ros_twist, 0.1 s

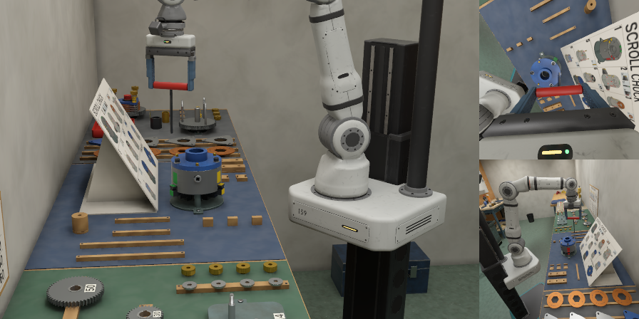R 454 -240 308, 1 -1 -100, 54 -84 1, 89. Base. Camera 1477 1013 611, -68 -67 -29, -71 71 1

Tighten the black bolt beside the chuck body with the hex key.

twist: {linear: {x: -0.157, y: 0.000, z: -0.099}, angular: {x: 0.04, y: 0.03, z: 0.46}}
gripper: {position: 0.079}
cmd_vel: {linear: {x: 0.000, y: 0.000}, angular: {z: 0.00}}
